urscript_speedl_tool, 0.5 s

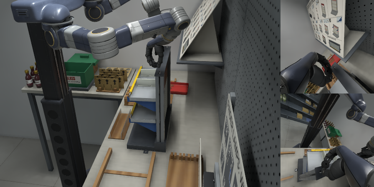R 47 476 1090, 0 100 0, -65 0 76, 22, tips 15 27 124, 23 66 125, 6 64 125, -10 42 59, -22 41 53. L 102 475 1389, 0 100 0, -46 0 -89, 21, tips 15 -28 124, 24 -63 124, 6 -65 125, -10 -43 57, -21 -41 52. Base. Camera 912, -2 50 87, 100 4 0

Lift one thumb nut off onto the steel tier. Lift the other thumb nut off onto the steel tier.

speedl(in_tool([0.027, 0.086, 0.012, 0.00, 0.00, 0.71]), a=5) # right
rq_move(235) # right
set_thumb([-0.002, -0.007, 0.001]) # right
set_index([0.001, 0.002, 0.002]) # right
set_middle([0.000, 0.004, 0.002]) # right
set_ring([0.000, 0.001, 0.002]) # right
set_little([0.001, 0.000, -0.001]) # right
speedl(in_tool([-0.069, 0.069, 0.015, 0.00, 0.00, 0.65]), a=5) # left
rq_move(237) # left
set_thumb([-0.001, 0.018, 0.004]) # left
set_index([0.002, -0.007, 0.002]) # left
set_middle([0.000, -0.008, 0.004]) # left
set_ring([0.000, 0.000, 0.000]) # left
set_little([-0.001, -0.002, -0.002]) # left
set_base([0.000, 0.000, 0.000])
